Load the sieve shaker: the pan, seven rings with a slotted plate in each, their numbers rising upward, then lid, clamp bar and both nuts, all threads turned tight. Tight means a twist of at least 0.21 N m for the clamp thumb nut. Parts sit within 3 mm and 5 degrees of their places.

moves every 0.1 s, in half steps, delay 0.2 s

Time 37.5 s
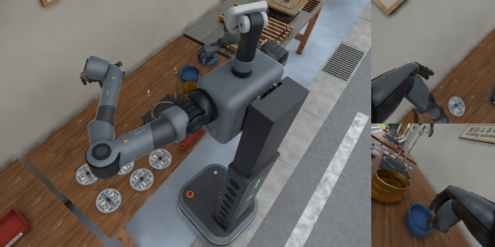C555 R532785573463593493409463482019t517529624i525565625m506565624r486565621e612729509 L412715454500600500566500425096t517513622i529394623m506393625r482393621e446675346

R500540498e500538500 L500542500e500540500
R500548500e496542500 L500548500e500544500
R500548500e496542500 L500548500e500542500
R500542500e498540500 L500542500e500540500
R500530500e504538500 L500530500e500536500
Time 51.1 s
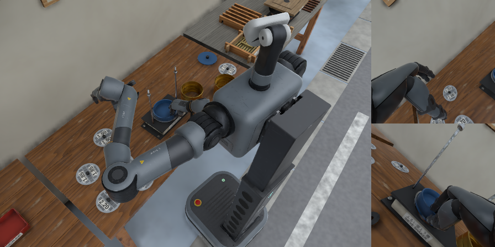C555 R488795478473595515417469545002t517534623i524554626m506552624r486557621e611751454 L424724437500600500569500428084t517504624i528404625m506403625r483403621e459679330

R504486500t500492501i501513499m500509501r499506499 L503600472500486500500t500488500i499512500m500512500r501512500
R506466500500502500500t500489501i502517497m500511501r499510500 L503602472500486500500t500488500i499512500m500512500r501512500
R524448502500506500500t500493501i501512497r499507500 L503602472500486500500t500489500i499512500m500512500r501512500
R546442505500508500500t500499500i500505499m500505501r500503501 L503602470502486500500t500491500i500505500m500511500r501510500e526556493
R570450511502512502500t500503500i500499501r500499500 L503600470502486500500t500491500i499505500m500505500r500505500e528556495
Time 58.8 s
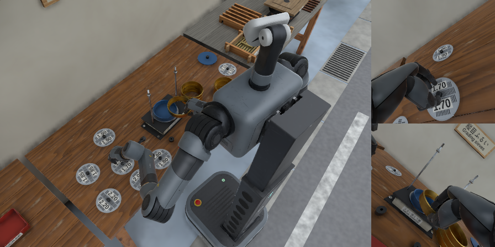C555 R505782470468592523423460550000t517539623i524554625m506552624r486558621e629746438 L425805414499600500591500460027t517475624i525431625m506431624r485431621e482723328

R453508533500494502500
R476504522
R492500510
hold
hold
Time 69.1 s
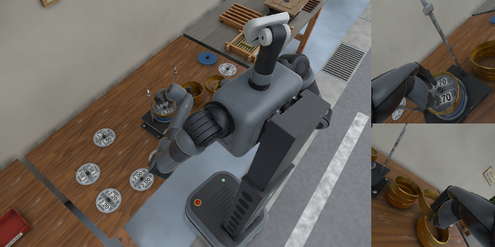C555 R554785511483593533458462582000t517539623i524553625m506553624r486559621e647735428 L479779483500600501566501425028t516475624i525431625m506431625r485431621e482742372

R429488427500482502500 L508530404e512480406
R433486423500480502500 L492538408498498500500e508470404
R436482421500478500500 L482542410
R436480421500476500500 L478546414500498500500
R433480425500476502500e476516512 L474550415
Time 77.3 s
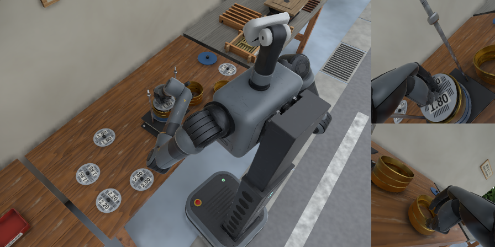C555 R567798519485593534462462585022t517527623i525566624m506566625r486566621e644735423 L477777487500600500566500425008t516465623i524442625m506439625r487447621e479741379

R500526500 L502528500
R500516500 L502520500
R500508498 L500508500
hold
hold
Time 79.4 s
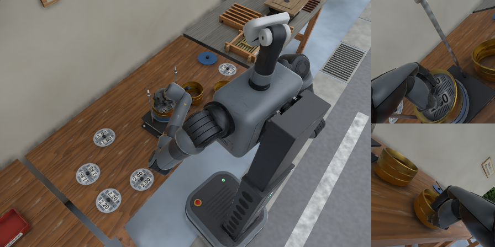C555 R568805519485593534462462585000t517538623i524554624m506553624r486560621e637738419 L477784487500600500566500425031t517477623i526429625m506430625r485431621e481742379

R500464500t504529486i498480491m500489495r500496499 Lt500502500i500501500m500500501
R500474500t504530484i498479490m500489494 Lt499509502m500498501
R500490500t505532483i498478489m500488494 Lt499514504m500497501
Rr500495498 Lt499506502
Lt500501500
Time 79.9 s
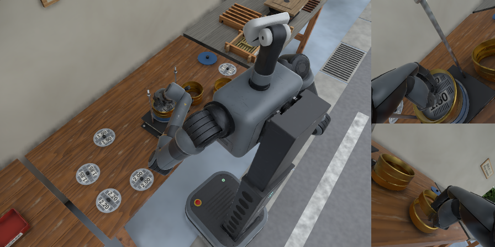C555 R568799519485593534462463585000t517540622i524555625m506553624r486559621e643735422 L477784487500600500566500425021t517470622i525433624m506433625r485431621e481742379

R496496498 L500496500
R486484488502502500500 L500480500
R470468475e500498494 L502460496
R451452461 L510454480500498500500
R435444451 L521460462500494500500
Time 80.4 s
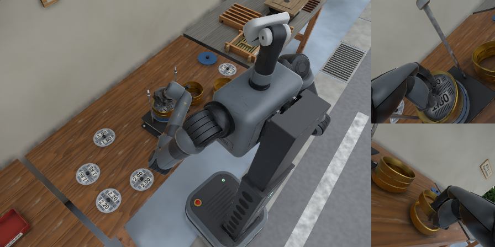C555 R566796517485593534463462585000t517539622i524555624m506553624r486559621e642735421 L477780487500600500566500425027t517475623i526431624m506431625r485431621e481742379

R427446443 L531478437500488500500e511506456
R421452438502498500500e472510485 L534494417500484500500e517506434
R417460434502494502500e484514510 L518506404500482500500e520502418
R417468432502490502500e484516514 L494514402498482500500
R421472428502488500500e484516520 L466518407498482500500
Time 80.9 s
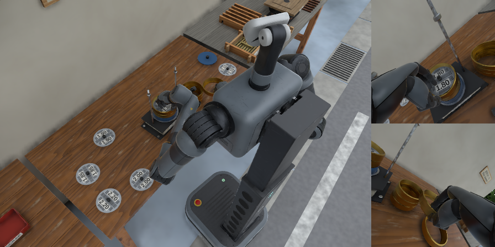C555 R546783503485592535462462584000t517539622i524555624m506553624r486559621e638736417 L483774472500600501573501432027t517475623i526431624m506431625r485431621e483743369

R423472424502484500500e486516524 L442520417498482500500
R428470423502480500500e484514514 L427522427498486500500
R432468423500478500500e478512502 L421522434500486500500
R429466427500474502500e480516524 L417520440500488500500
R425468433500468502500e477524546 L415520444500488500500
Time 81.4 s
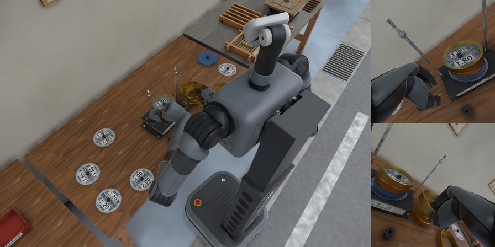C555 R527776485481592534452461579000t517539622i524555624m506553624r486559621e634741422 L472778451500600500582500443027t517475623i526431624m506431625r485431621e484738346

R423478448500464500500e467526547 L413522448500488500500
R417486470500462500500e455528553 L411524450500488500500
R410496502500464502500e444530577 L411524448498488502500
R411506530500466502500e440526589 L411526448498488502500
R427510543500472502500e450516577 L411526452500488500500
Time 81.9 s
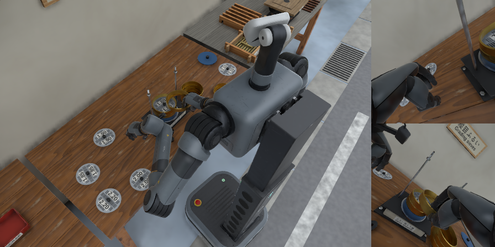C555 R503769469470592526429461558000t517539622i524555624m506553624r486559621e625747432 L445785434500600501589500454027t517475623i526431624m506431625r485431621e482728333

R449508543500482502500e463506559 L413526454500488500500
R473504527500490502500 L413526450500488502500
R492500512t505531484m500488493 L413526450500488502500
R500498504 L413528450500488502500
L413528452500490502500
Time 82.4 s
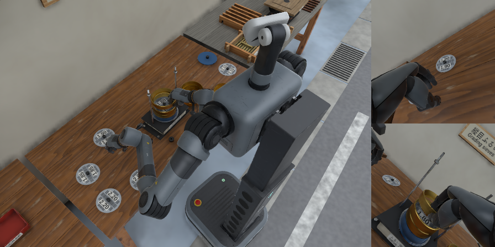C555 R488771477466592520419460544000t517539622i524555624m506553624r486559621e613751450 L423791422500600500593500463027t517475623i526431624m506431625r485431621e479723330

L413528452500490500500
L411528452500488500500e478498520
L411528454500488502500e475500526
L417528454500490502500e477504530
L433524463500490502500e483504528
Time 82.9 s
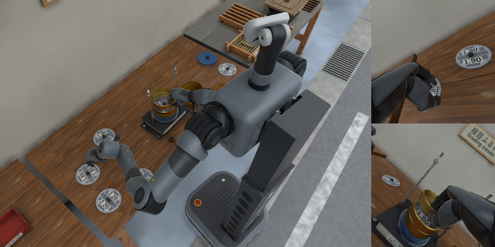C555 R488771477465592520420460544000t517539622i524555624m506553624r486559620e613751450 L396800408501600500597499474027t517475623i526431624m506431625r485431621e475723334

L451518473500492502500e488504524
L472508485e492504514
L490502494
hold
hold
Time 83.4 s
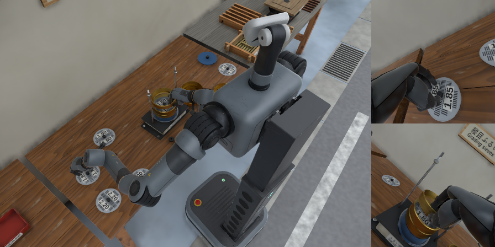C555 R488771477465592520420460544000t517539622i524555624m506553624r486559620e613751450 L382805400500600500598500480027t517475623i526431624m506431625r485431621e470723340

hold
hold
R500510498 L502514500
R502522498 L502528500
R502526500 L502532502
R502524500 L500528502
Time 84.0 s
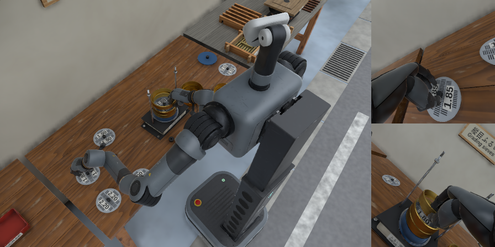C555 R488772477465592520420460544000t517539622i524555624m506553624r486559620e613751450 L382806400500600500598500480027t517475623i526431624m506431625r485431621e470724341

R500516500 L500518500
R500508500 L500508500
hold
L502500500
hold
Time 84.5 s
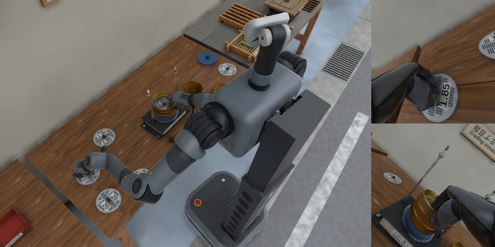C555 R488777477465592520420460544000t517539622i524555624m506553624r486559620e613751449 L382812400500600500598500480027t517475623i526431624m506431625r485431621e471727344

hold
Rt503524489i499483492m500491495r500497499 L500504500t500498500i500502500m500503500r500502500
R500498500t501508497i500494498m500497498r500499500 L500506500t500496500i500504500m500505500r500505500
Rt500499500i500501500m500501500r500501500 Lm500505500
Rt500499500i500501500r500501500 Lt500496500i500504500m500505500r500505500
Rt500499500i500502500m500502500r500502500 Lt500496500i500504500m500505500r500505500
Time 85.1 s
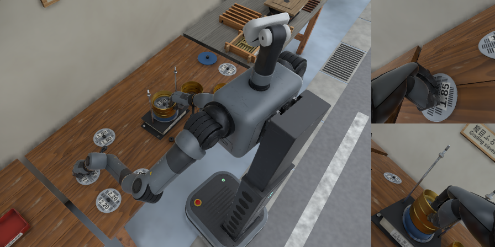C555 R488777477465592520420460544000t517539622i524555625m506553624r486559620e613751449 L382813400500600500598500480025t517474623i525433624m506433625r486433621e471727345

Rt500498500i500502500m500502500r500503500 Lt500496500i500504500m500505500r500505500
Rt500495500i501506500m500508500r499506500 Lt500496500i500504500m500501500r500505500
Rt500490500i501510499m500511500r499509500 Lt500496500i500504500r500505500
Ri501508500r499506500 Lt500495500i500504500r500505500
Rt500495501i500504500r500502500 Lt500495500i500501500r500505500
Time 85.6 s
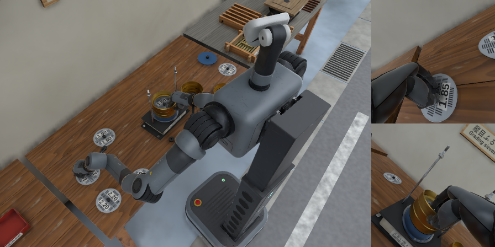C555 R488777477465592520420460544009t517534623i525560625m506559624r486564621e613751449 L382813400500600500598500480014t517469624i525439625m506439625r486441621e471727345

Rr500498500 Lt500497500i500499500r500505500
Lt501493498i500505499m500504499r500501500
L500496498t502486495i499509497m500506498
L500488498t502480493i499513496m500507497
L500472500
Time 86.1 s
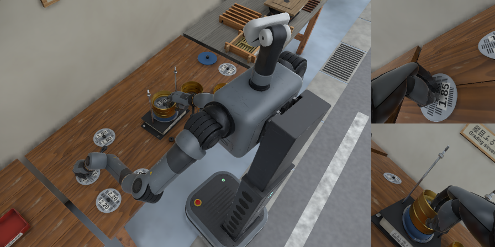C555 R488777477465592520420460544022t517527624i525566625m506566624r486566621e613751449 L382813400500600500598500480011t517466624i525440625m506439625r487447621e471727345

L500464500i499512496m500508497r500501500
L500474500
Lt503482493
R500500500 L500498500
hold
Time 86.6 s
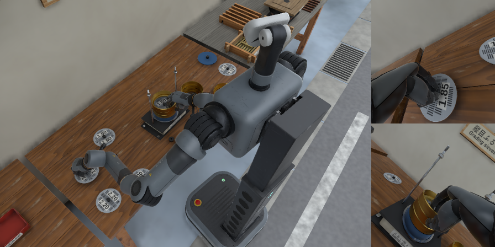C555 R488777477465592520420460544022t517527624i525566625m506566624r486566621e613751449 L382807400500600500598501480008t516465623i524442625m506439625r487447621e471725341

R502496500 L504498502
R502478500 L520492510
R506458500 L542482521
R526454501500504500500 L565472535
R552464503500508500500 L583466544e523498472
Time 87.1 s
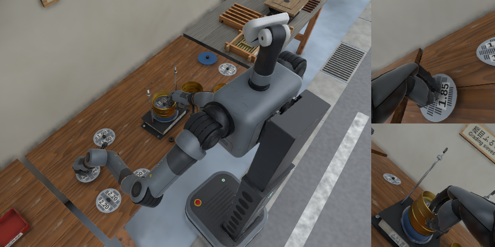C555 R488775477465592520420460544022t517527624i525566625m506566624r486566621e613751449 L384806401500600500598500480008t516465623i524442625m506439625r487447621e471725340

R578484512500514500500 L591462548e521498474
R594504522500518500500 L595462550e520502480
R595524534500520498500 L595464550
R589536546498522498500 L593464550500502498500
R585542552498522500500e557470471 L593464552
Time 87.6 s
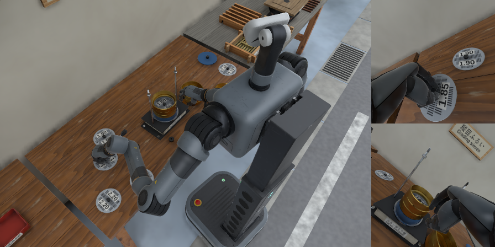C555 R504769479467592523424460552022t517527624i525566625m506566624r486566621e626748444 L406797413499600500598501480008t516465623i524442625m506439625r487447621e478725333

R583542554500522500500e551470473 L595464550
R583544554500522498500 L595462550
R583544554500522498500 L593462552500502498500
R583544556500522498500 L593462552e508524524
R583544556500522500500 L593462550500504500500
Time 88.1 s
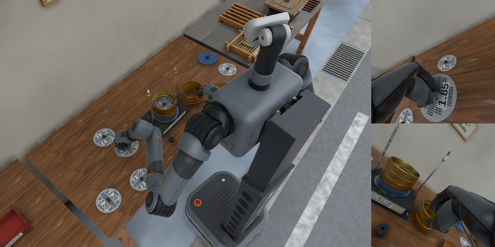C555 R528779493473592528436461567022t517527624i525566625m506566624r486566621e641740435 L432787426499600500598501480008t516465623i524442625m506439625r487447621e483729334

R583544554500522500500 L591462550498504500500
R583542554500522500500e506488476 L591460552498506498500
R581542554500522498500 L591460552500508498500
R579540552500520498500 L589460554500510500500
R565534543500516500500 L585458558500514500500e501526564
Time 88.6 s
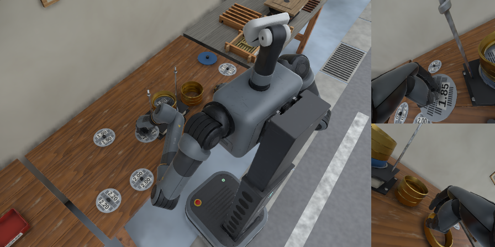C555 R554792510480592533453462579022t517527624i525566625m506566624r486566621e646735427 L460775441500600500597500475008t516465623i524442625m506439625r487447621e486737343

R549526533500514500500 L581456564500518498500e495520572
R528514519 L571460573500524498500e490516582
R510504506 L554468585500530498500
R502502502 L528482591500536498500
L506496592500538500500
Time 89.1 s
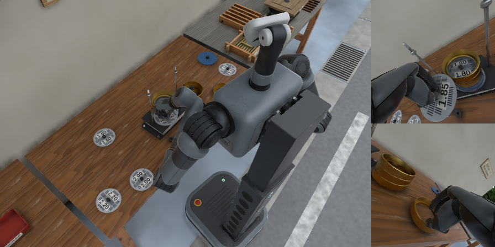C555 R567800519485593535462462585022t517527624i525566625m506566624r486566621e644735424 L482764458499600500591501459008t516465623i524442625m506439625r487447621e486744361

L482508590500538500500
L466516583502536498500
L463518567502530498500e467478527
L467516549502524500500e472480517
L477510528
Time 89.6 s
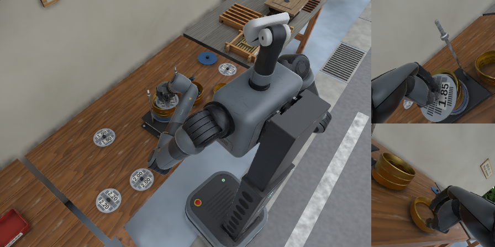C555 R567800519485593535462462585022t517527624i525566625m506566624r486566621e644735424 L480765482500600499572499431008t516465623i524442625m506439625r487447621e480742379

L490504510502504500500
L496502500502502500500
hold
Lt504483494m500509496
hold
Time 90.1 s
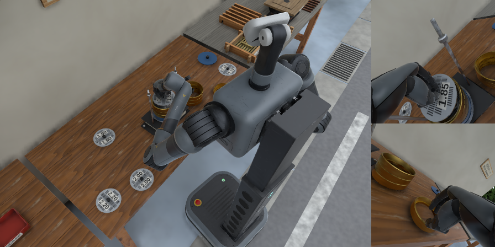C555 R567800519485593535462462585022t517527624i525566625m506566624r486566621e644735424 L476767488500600500566500425008t516465623i524442625m506439625r487447621e476739382

R500502500
R502516502 L500508498502500500500
R502534502 L502518496
R500544500 L502526498
R500548500e476516500 L500528500
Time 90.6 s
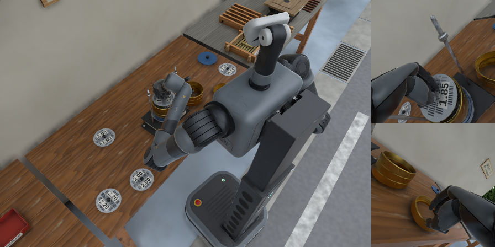C555 R568802519485593535462462585022t517527624i525566625m506566624r486566621e643735424 L476769487500600501566501425008t517465623i524442625m506440625r487447621e477739381

R500534500e496508512 L498530500
R500514500e508500514 L500530500
Re508498508 L502520500t501483494
L502508498
hold
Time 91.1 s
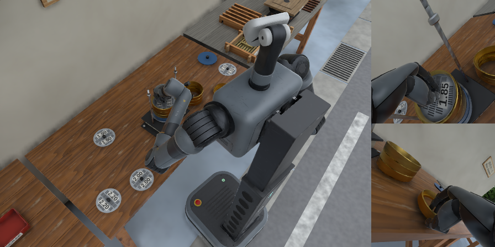C555 R568811519485593535462462584022t517527624i525566625m506566624r486566621e639738424 L476777487500600501566501425008t517465623i524442625m506440625r487447621e478740379

L498500500
hold
hold
R502502500t500504500i500498500m500497500r500498500 Lt502487496i499508497m500506498
Rt500506500i500495500m500495500r500496500 L500498500t501495499i500503499m500502499
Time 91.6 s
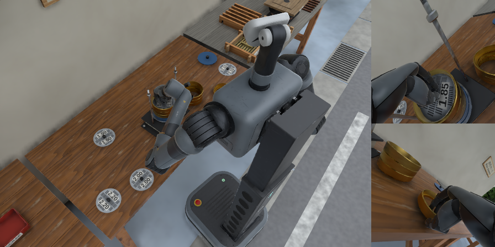C555 R568811519485593535462462585022t517527624i525566625m506566624r486566621e640738424 L476777487500600501566501425008t517465623i524442625m506440625r487447621e478740379

R500502502 Lt500501500i500499500m500499500r500499500
Rt500505500i500495500m500495500r500496500 Lt500501500i500499500m500499500r500498500
Rt500505500i500495500m500495500r500496500 Lt500502500i500498500m500498500r500497500
Rt499505500i500495500m500495500r500496500 Lt500502500i500498500m500498500r500497500
Rt499500500i500495500m500495500r500496500 Lt500505500i501493500m500494500r499493500
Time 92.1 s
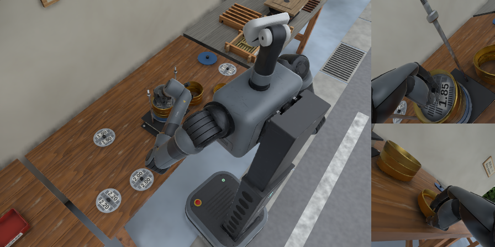C555 R568811519485593535462462585010t517533624i525560625m506560625r486562621e640738425 L476777487500600501566501425012t516468624i525441625m506438625r487446621e478740379

Ri499495500m500495500r500501500 Lt500507500i501491500m500492500r499488500
Rt500499499i499495500m500495500r500501500 Lm500495500r499488500
Rt501510497i500496498m500499499r500499500 Li500496500
Rt503525491i499489495m500496497r500497499
Rt505535484i499484491m500494495r500495498
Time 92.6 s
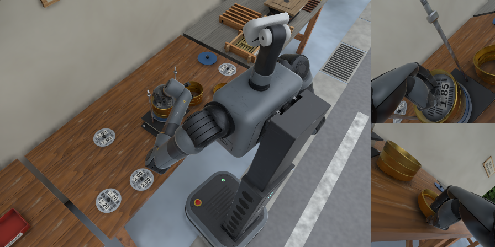C555 R568811520485593535462462585003t517534624i524554625m506553625r486560621e640738425 L476777487500600501566501425027t516475624i525432625m506430625r486433621e478740379

R500490500t504532485i499483491m500492495r500495498
R500482500t504528488i499483492m500492496
R500470500t503523490i499484493m500493497r500496499
R498464500
R498474500t503527487i498481491m500491495r500495498
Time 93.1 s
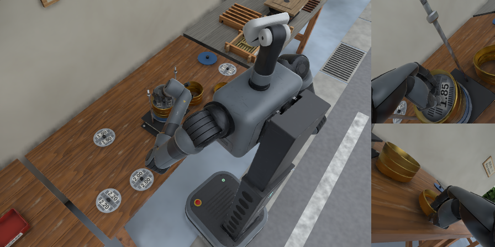C555 R568810519485593534462462585000t517540623i524555624m506554624r486559621e640738424 L476777487500600501566501425028t516475624i526431625m506431625r485431621e478740379

R500488500t504530485i498479490m500490495r500494498
Rt505533482i498477488m500489494
hold
R498496498 L500494498
R490484488500504500500r500494498 L500476498
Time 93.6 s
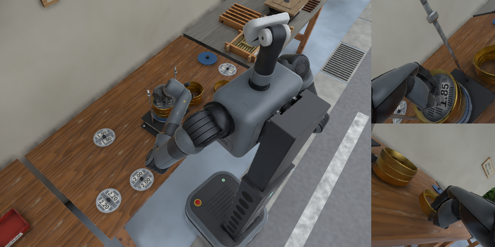C555 R568805519485593534462463585000t517540623i524555625m506553624r486559621e643736425 L476777487500600501566501425028t516475624i526431625m506431625r485431621e478740379

R478468476502506500500 L496456502
R465450459502508500500e496492476 L480436510500498500500
R453438449502508500500 L460422515500494500500
R443434443502508500500 L438426519500492500500
R437438441502508500500e480504478 L422440518500492500500e465470527
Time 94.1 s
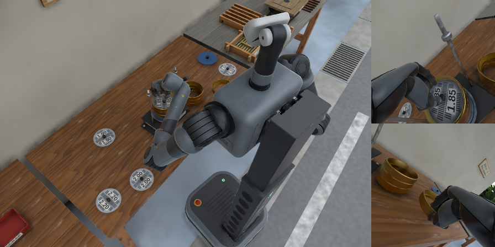C555 R562796513487593535466462586000t517540623i524555625m506553624r486559621e643735422 L473765489500600501567501426028t516475624i526431625m506431625r485431621e476739381

R433444441502506500500e484510498 L406458506500492500500
R429452441e482516512 L398472494500492500500
R425454441e476520516 L398490480500492500500
R425456439500496500500e474524521 L401508468500494502500
R425458439500492500500e473526529 L405524458500494502500
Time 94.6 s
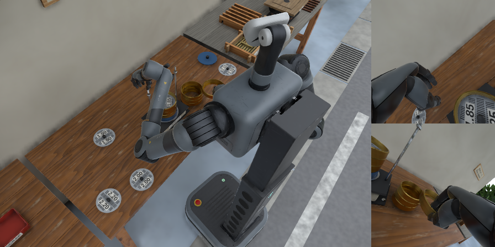C555 R544781497489592536471462588000t517540623i524555625m506553624r486559621e638737418 L450753491500600501572501431028t516475624i526431625m506431625r485431621e468732386

R427458439502488500500e473526539 L407534454500494500500
R431456439502484502500t504532483r501493497e471522535 L413542454500494500500
R433456439500478500500e471524539 L421552454500494500500
R433456439500474500500e467522535 L429560453500494502500
R433460445500468500500e467520541 L433568453500494502500
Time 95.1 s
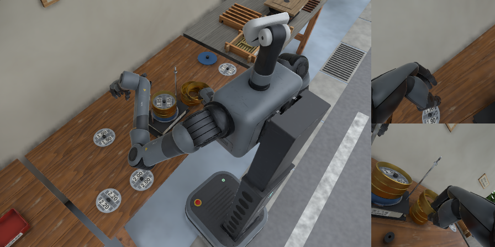C555 R524769480485592536462461584000t517540623i524555625m506553624r486558621e630743426 L424761479500600500576500435028t516475624i526431625m506431625r485431621e464729377

R435470457500466500500e469518553 L439574453500494500500
R439480471500464500500e469516551 L445578455500492500500
R440490489500464500500e471512543 L449582455500492500500
R440498505500464502500e473510545 L451584455500492500500
R440506525500466502500e473506545 L453582457500492502500
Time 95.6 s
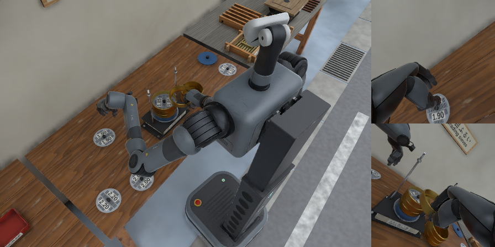C555 R506761468476592530438462568000t517540623i524555625m506553624r486558621e621749438 L407781467500600500580500440028t516475624i526431625m506431625r485431621e465730370

R443510539500466500500e473504547 L457580459500494502500
R453510543498472502500 L463568465500496502500
R465508539500480502500 L473550473500496500500
R481504526500488502500 L486526486
R494500510 L494508494502498502500
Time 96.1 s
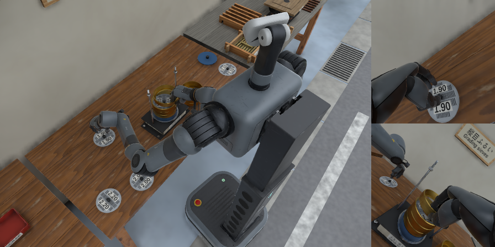C555 R490764475468592521421462547000t517540623i524555625m506553624r486558621e613751451 L394802456500600500583500444028t516475624i526431625m506431625r485431621e467732371

hold
hold
hold
R500500502t503532483m500491495
hold
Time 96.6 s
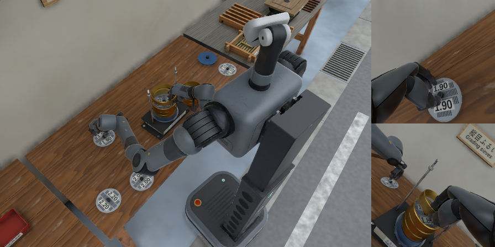C555 R489764477467592519419462544000t517540623i524555625m506553624r486558621e612750455 L393804454500600500584501445028t516475624i526431625m506431625r485431621e468732372

hold
R500506498 L502514500
R500512498 L502528502
R500516498 L502534502
R500516498 L502532500
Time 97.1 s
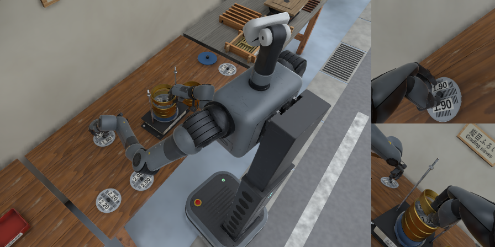C555 R489765477467592519419462544000t517540623i524555625m506553624r486558621e612750454 L393807455500600500584500445028t516475624i526431625m506431625r485431621e468732373

R500520498 L502522498
R500522498 L500508500
R502516500
R502508500
L502500500
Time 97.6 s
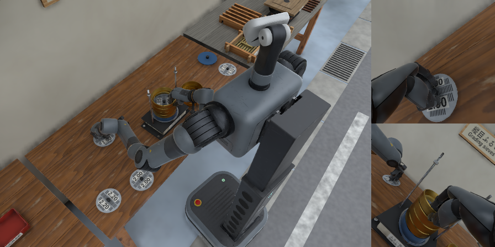C555 R488771477467592519419462544000t517540623i524555625m506553624r486558621e613750453 L393812455500600500584500445028t516475624i526431625m506431625r485431621e469734377

hold
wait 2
R500502502t501517493i499488495m500495498r500497499 L500502500t500494500i499506500m500506500r500505500
Rt500501500i500499500m500499500r500499500 L500504500
Rt500499500i500501500m500501500r500501500 L500504500i499506500m500506500
R500502500t500499500i500502500m500502500r500502500 Lt500495500i499506500m500506500r500505500
